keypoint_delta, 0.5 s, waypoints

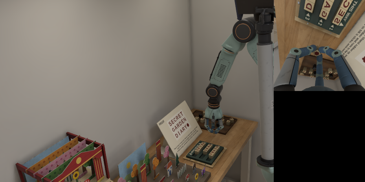R 327 874 1421, -2 100 7, -71 -6 70, 13, tips 0 -18 147, 5 3 146, -16 10 146. Base. Camera 943, -4 39 92, 99 10 0

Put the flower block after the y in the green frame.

R456507367490499512498500477t500504498i497498498m505496498
